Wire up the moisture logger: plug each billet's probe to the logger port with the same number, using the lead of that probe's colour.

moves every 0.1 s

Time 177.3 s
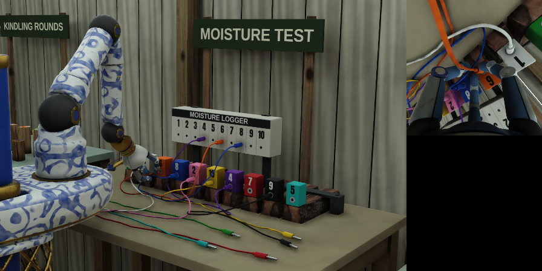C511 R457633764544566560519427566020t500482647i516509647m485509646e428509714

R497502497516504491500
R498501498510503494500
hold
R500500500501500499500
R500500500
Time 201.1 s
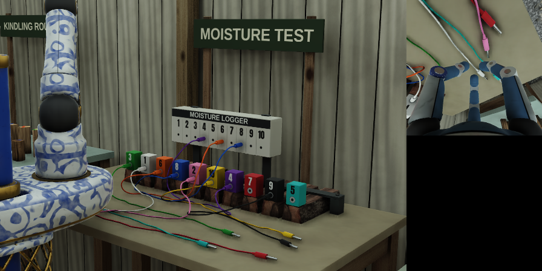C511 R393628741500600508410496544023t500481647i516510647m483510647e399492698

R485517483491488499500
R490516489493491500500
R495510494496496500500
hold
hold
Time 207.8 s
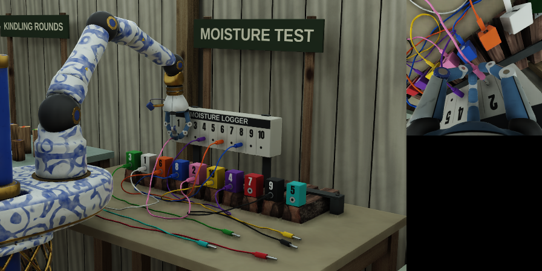C511 R481601771505600506525493597009t500488645i514509646m490502643e426507712

R503501503505500495500
R503500504504500497500
R505500506502500499500
R506500507
R506499507
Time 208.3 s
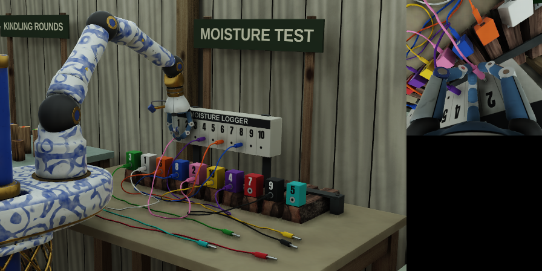C511 R483601773509599511524487596009t500488645i514508646m491501643e426506712

hold
Rt500508496m507502497
hold
hold
R500500501503500497500t500504498i493496497m503501499
R498500499506501495500t500499500i499500500m500499500
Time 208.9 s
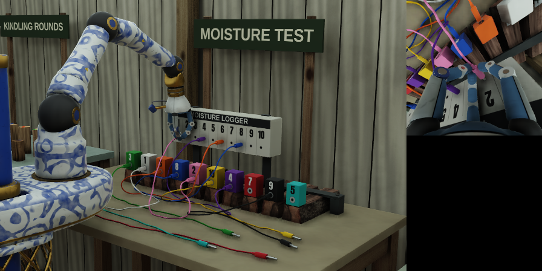C511 R484601774510599512524486596009t500487645i514508646m491500643e426506712

R496500497509502492500i501500500m499500500
R496501496512503490500t500498500i502500500m499501500
R495501495514503489500i501500499
R495501495515503489500
R495501496515502489500
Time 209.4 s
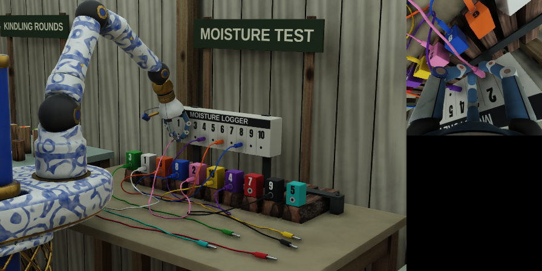C511 R482601773529590532524460589014t500485645i516509646m489501643e419497704

R496501496515502489500i499500500
R496502496515502490500
R496502495516502491500m501500499
R497502495516502491500
R497501496516503491500
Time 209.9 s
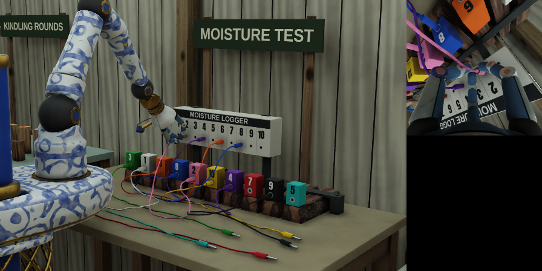C511 R481602771546571553518434573013t500485645i515509646m489501643e424493695

R496501497517502492500t500498501i501500500m497504502
R497501498516502493500t500497501m496506503
R499500499511501496500m495507503
R499500500t500498501m497505502
hold
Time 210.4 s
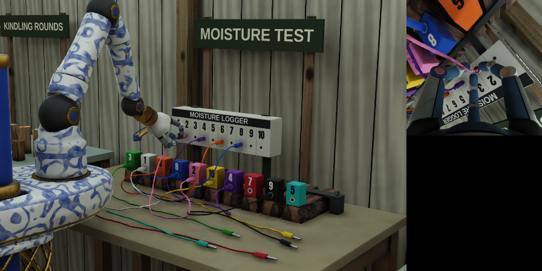C511 R480602770554554565513419557019t500482646i516509646m485507645e429495696

Rm499502501
Rm499501501
hold
R500500499504501498500t500505500i496498500m503498500e506503502
R499501498510502496500m504498500
R498502497515502494500t500505500
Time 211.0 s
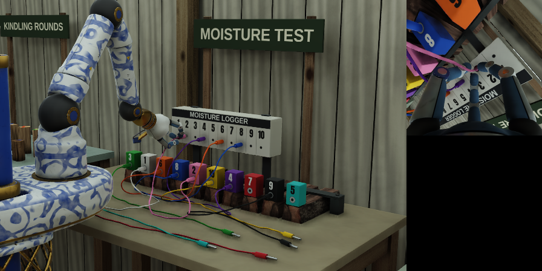C511 R480602770557546569510413549014t500486646i513507646m487508647e432497697

R497503497517503494500t500505500i496498500m504498500
R498502499514502495500t500504500i496498500m504498500
R502501503m504498500
R505499506t500503499i496498498m504497498
R506499507t500510495i488493493m512493493
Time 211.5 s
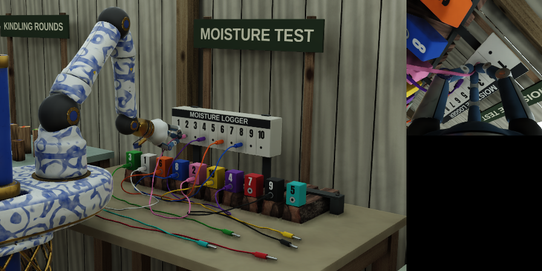C511 R481602770561531573506407535004t500490647i509505646m491504646e436503704

R507499509t500511494i487493492m512493492
R510500512t500513493i485492491m515492491
R512501514t500515492i482491489m517491489
R512501515t500516491i481490487m519490488
R511501514t500517491i480490487
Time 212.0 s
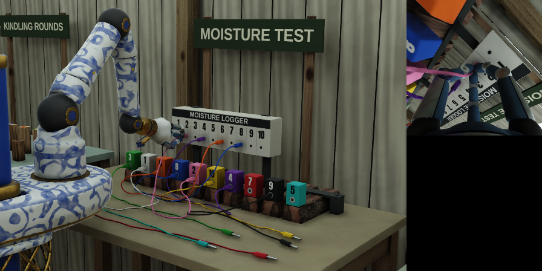C511 R483601773561531573506406535004t500489647i510502645m492502644e437504704

Rt500518490m520491487
Rt500520488i477491485m521491486
hold
R509503512500501500500i477491485
Rt500522487i476490484m522491485
Ri475490484m523490485
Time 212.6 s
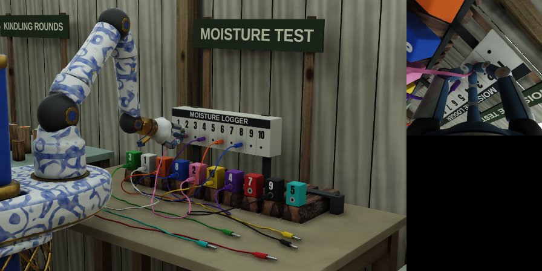C511 R483601773561531573506406535004t500489647i510502644m492501644e437504704

R506503509t500520488i478491486m521492487
R501503503t500509494i488497494m510498495
R498502496499500502500t500497498i501505500m497506501
R497500489497500503500t500492500i506507502m492508503
R498492483492500506500t500491501i507507502m490508503
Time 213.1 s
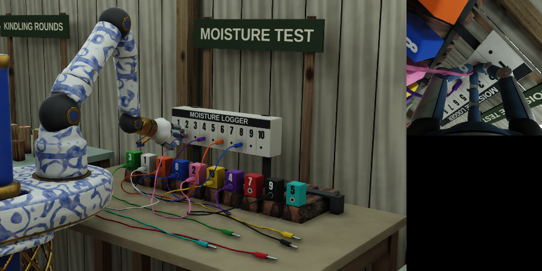C511 R483601772560533573507407536009t500487645i511506645m490505645e436503703

R500482483488500509500i507505502m492505502
R496477484487498509500t500498501i503502501m497502501
R488479487488493504500
R478484490489489500500t500501500
R469491492489486499500
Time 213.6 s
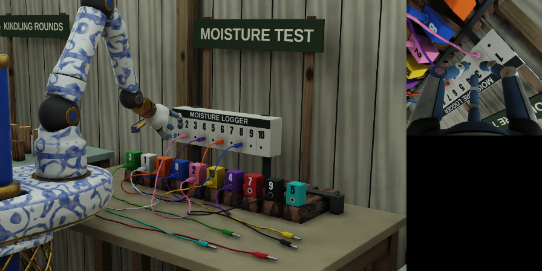C511 R477592764550553568511417555023t500481647i517510647m483510647e426489685

R463498495488485498500
R462503497487484498500
R462507499487484498500
R463509499488485499500
R463510500488485499500
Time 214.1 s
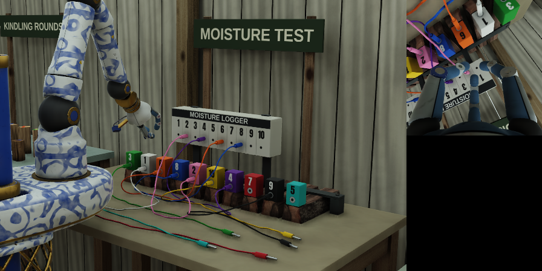C511 R459594762535565567493430571023t500481647i517510647m483510647e418485679

R463511501488484499500
R463512502488484498500
R463513502488484498500
R464514502488484499500
R464514502487485499500
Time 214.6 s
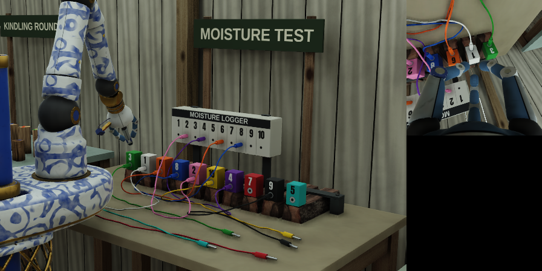C511 R437601763518579558467449579023t500481647i517510647m483510647e414485681

R464515502487485498500
R464516503488484498500
R465516504488484499500
R466516504488485499500
R465517504488485498500
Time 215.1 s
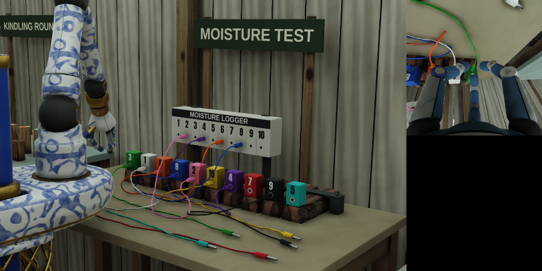C511 R418610764506591542443468576023t500481647i517510647m483510647e407488690

R465517504488485498500
R465518504488484498500
R466518504488484499500
R466519504488485499500
R466520504488485498500
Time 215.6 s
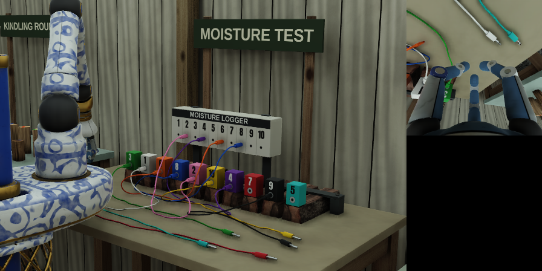C511 R399620766500598522423486562023t500481647i517510647m483510647e401495702

R466521505488484498500e484521526
R467522505488485499500e484524526
R473522504489487499500e487524524
R481519503492489499500
R489512502495493499500
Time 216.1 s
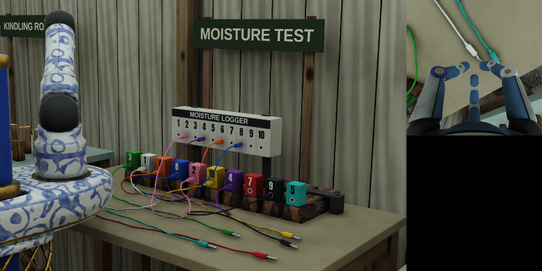C511 R384632767500600502409499542023t500481647i517510647m483510647e394506715

R495505500498497500500
R499501500
hold
hold
hold
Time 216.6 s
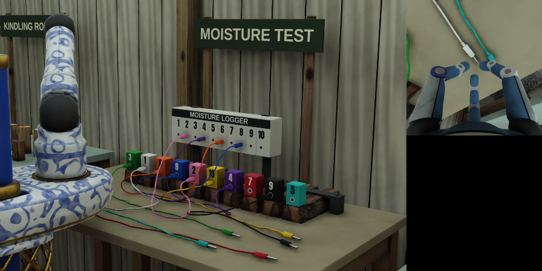C511 R383633768500600500408500539023t500481647i517510647m483510647e393508716

R508504493
R516510486
R516518487
R511524491500499500500
R506525495
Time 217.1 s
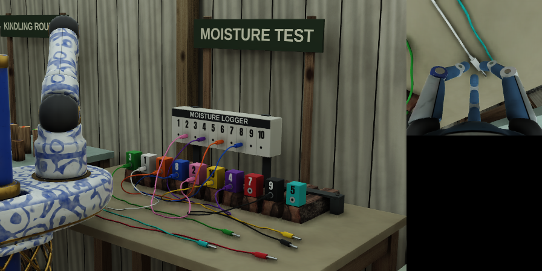C511 R389642763500600500408500539023t500481647i517510647m483510647e396510718

R503522497
R501517498
R500512500
hold
R500504500i499500500
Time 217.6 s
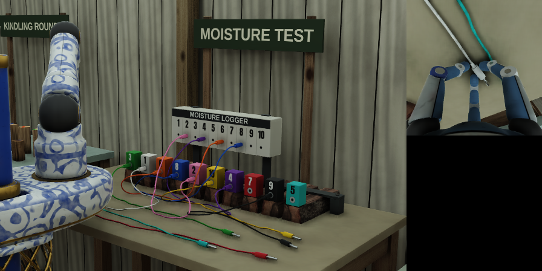C511 R389647762500600500408500539022t500481647i517510647m484509647e396514722

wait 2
Rt500505500i495498500m504498500
hold
Rt500506500i496497500m504497500
Rt500506500i500500499m499500500
Rt500504498i495497497m505497497
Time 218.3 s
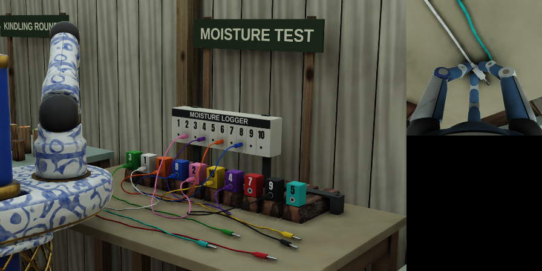C511 R389647762500600500408500539016t500486647i515509647m485508647e396514722

Rt500507496i489494495m510495495
Rt500509494i484490491m515492492
Ri486491493m512495494
Rm511496494
hold
